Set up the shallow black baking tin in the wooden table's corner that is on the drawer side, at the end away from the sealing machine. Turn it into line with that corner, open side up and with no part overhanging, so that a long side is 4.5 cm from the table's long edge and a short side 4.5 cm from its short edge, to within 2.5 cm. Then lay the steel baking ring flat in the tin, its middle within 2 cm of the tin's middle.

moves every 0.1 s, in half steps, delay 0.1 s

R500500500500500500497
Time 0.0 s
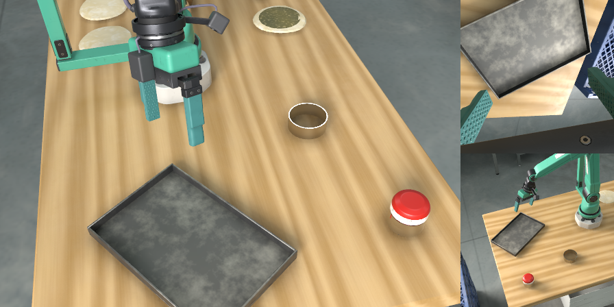C545 R472624387504595470561474426110

R506510502501504498500
R518528503503510497486
R531550507509528490500
R541566509517552484485
R546578513522576481500
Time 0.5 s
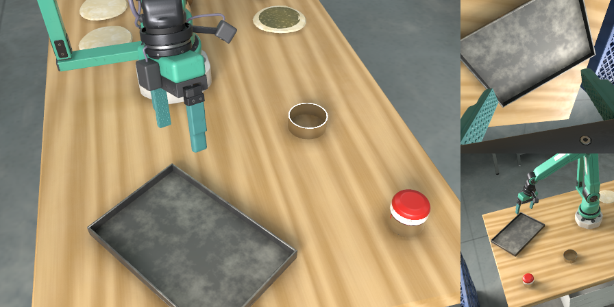C545 R476629388505596472554474420086

R548586515526594480500
R548590515528602483486
R546592513527606487500
R542590512525604490491
R536584512522596496500
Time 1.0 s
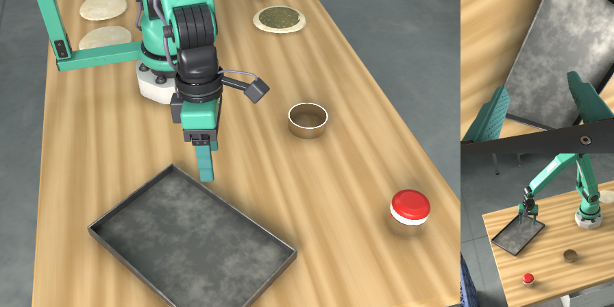C545 R485648390503599488487489402058

R526576509517586498493
R519568507515572500500
R513560506510556501500
R509550505508536502500
R506538502504520501500
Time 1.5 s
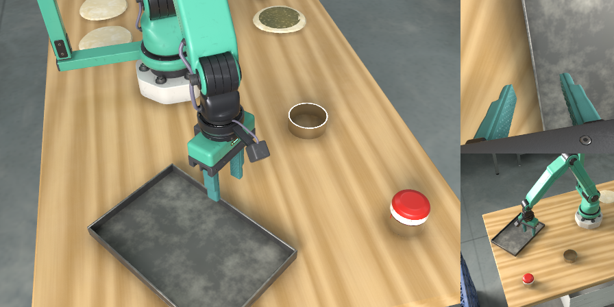C545 R490663392500600499436499423051

R502522501
hold
hold
hold
R500514500
R500530500
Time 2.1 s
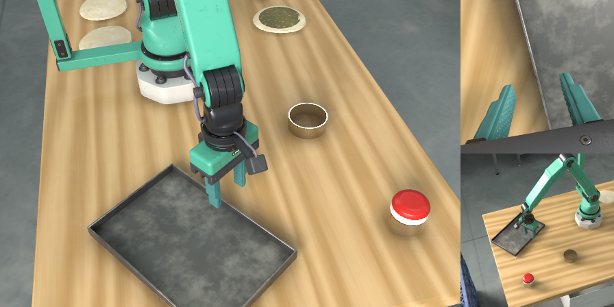C545 R490667392500600500432500427051

R500544500
R500548500
R500542500
R499534502
R500522500
